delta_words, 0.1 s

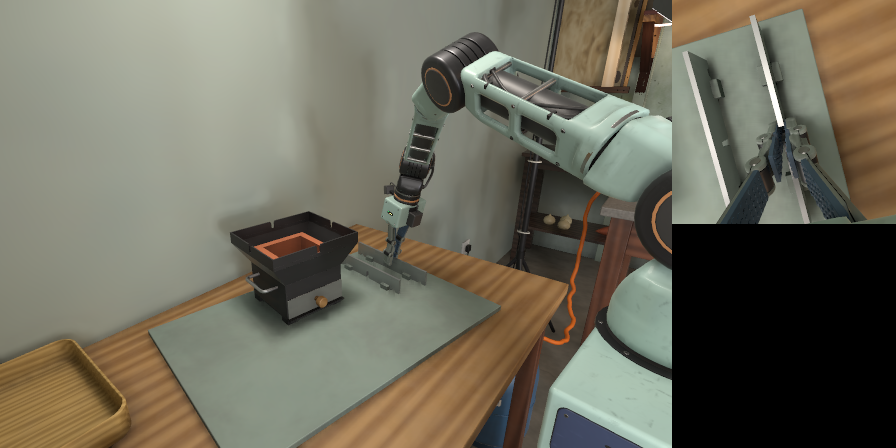R 142 481 990, -15 97 19, 78 0 63, 6. Camera 528, -1 36 93, 100 2 0

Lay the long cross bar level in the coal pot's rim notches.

R up 5 tipaway 0 close 5
